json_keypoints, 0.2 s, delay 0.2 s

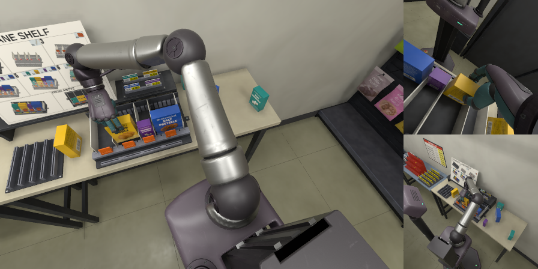R 490 207 121, 0 -4 -100, -99 16 0, 32, tips 15 23 124, 24 70 125, 6 70 125, -10 43 56, -22 42 51. Base. Camera 3 122 693, 45 -24 -86, -47 -88 0
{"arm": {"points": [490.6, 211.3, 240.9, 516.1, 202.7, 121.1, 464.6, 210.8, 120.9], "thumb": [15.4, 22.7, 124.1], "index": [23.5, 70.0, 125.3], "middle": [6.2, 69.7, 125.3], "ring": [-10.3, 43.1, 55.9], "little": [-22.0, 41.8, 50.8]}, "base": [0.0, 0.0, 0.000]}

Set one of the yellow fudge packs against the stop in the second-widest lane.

{"arm": {"points": [488.5, 206.8, 215.3, 506.9, 201.7, 95.3, 469.6, 207.6, 95.3], "thumb": [17.4, 50.5, 116.0], "index": [22.2, 56.6, 122.0], "middle": [5.5, 55.2, 120.2], "ring": [-10.6, 42.6, 55.7], "little": [-21.3, 41.0, 51.5]}, "base": [-0.1, 0.2, 0.000]}
